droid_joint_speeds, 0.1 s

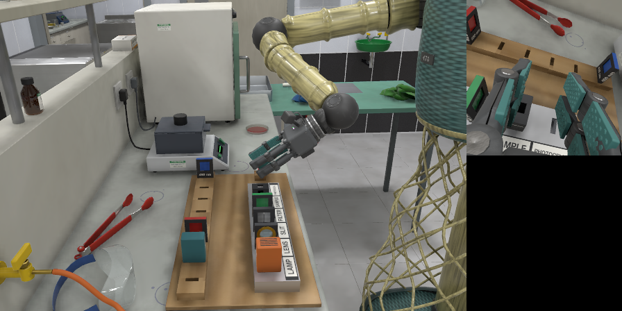R joints 82 13 74 115 24 99 112, 682 138 143, 82 -8 -56, -9 -100 1, 41. Torso joints 844. Camera 834 1053 580, -8 -91 -41, -99 10 -3

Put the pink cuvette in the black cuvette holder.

[0.01, 0.40, -0.11, 0.35, -0.06, -0.09, 0.01, 0.63, 0.000]
